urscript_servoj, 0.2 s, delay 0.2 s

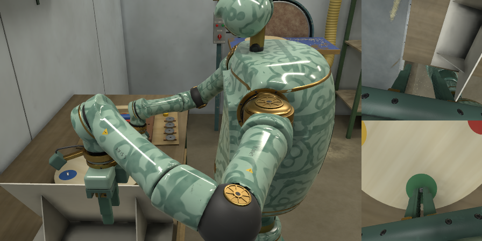R joints 37 37 -46 103 80 -108 50, 461 -204 44, 16 8 -98, 49 -87 1, 7. L joints 92 76 -73 117 144 -130 90, 380 371 296, -1 0 -100, 1 -100 0, 44. Torso joints 392. Base. Camera 194 898 769, 6 -89 -45, -100 -6 -2
servoj([0.6510, 0.6393, -0.8095, 1.7991, 1.3911, -1.8889, 0.8738]) # right
rq_move(238) # right
servoj([1.6140, 1.3178, -1.2822, 2.0447, 2.5056, -2.2736, 1.5738]) # left
rq_move(153) # left
set_torso([0.392])
set_base([0.000, 0.000, 0.0000])

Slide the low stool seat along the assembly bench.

servoj([0.5371, 0.7374, -0.8592, 2.0698, 1.3786, -1.9288, 1.0650]) # right
rq_move(255) # right
servoj([1.6147, 1.3204, -1.2818, 2.0491, 2.5057, -2.2735, 1.5754]) # left
set_base([0.000, 0.000, 0.0002])
